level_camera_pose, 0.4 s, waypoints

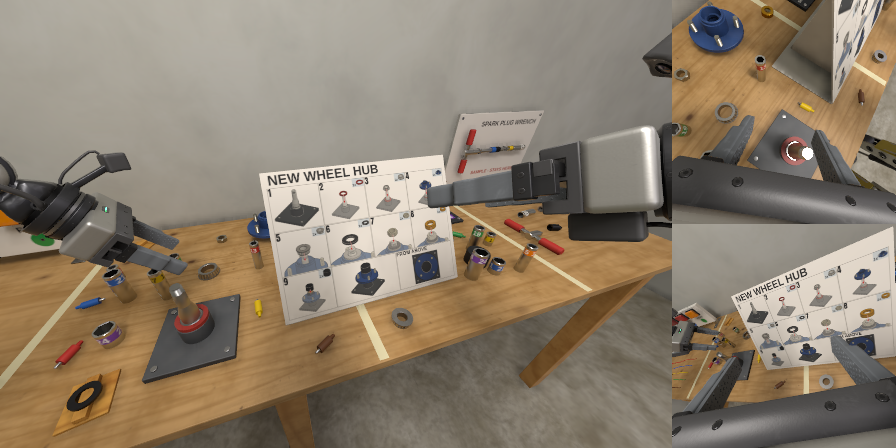R 153 110 227, -54 48 69, 84 25 48, 110. L -277 247 293, 46 81 37, 63 0 -78, 71. Base. Camera 1273, 0 54 84, 100 0 0
R538528307446548569584525548110 L431562323546581537563500422071 B500500500

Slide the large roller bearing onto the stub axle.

L422574346511599511571500429072
